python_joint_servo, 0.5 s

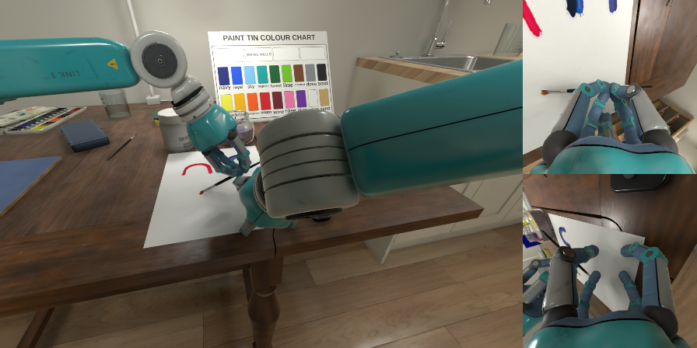R joints 76 7 -95 89 26 -62 -46, 432 125 25, 57 36 -74, -82 32 -47, 45, tips 0 -29 123, 29 0 123, 0 29 123, -30 0 123. L joints 43 50 -48 101 -112 63 35, 496 192 49, 25 -41 -88, 93 -16 34, 0, tips 0 5 123, 7 0 122, 0 -8 123, -7 0 123. Torso joints 421. Base. Head 20 33. Camera 160 30 273, 79 28 -54, 34 -94 0
right.servo_j([1.333, 0.124, -1.663, 1.554, 0.451, -1.074, -0.807])
right.gripper.move(0.045)
right.move_thumb(0.000, -0.029, 0.123)
right.move_index(0.029, 0.000, 0.123)
right.move_middle(0.000, 0.029, 0.123)
right.move_ring(-0.030, 0.000, 0.123)
left.servo_j([0.747, 0.880, -0.843, 1.763, -1.957, 1.100, 0.615])
left.gripper.move(0.000)
left.move_thumb(0.000, 0.005, 0.123)
left.move_index(0.007, 0.000, 0.122)
left.move_middle(0.000, -0.008, 0.123)
left.move_ring(-0.007, 0.000, 0.123)
torso.move(0.421)
base.move(0.000, 0.000, 0.000)
head.move(0.342, 0.574)

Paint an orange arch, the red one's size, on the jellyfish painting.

right.servo_j([1.327, 0.120, -1.668, 1.545, 0.447, -1.067, -0.805])
right.gripper.move(0.047)
right.move_thumb(0.000, -0.030, 0.123)
right.move_index(0.032, 0.000, 0.124)
right.move_middle(0.000, 0.031, 0.124)
left.servo_j([0.758, 0.872, -0.840, 1.716, -1.934, 1.093, 0.574])
left.move_thumb(0.000, -0.011, 0.112)
left.move_index(-0.016, 0.000, 0.107)
left.move_middle(0.000, 0.015, 0.107)
left.move_ring(0.015, 0.000, 0.107)
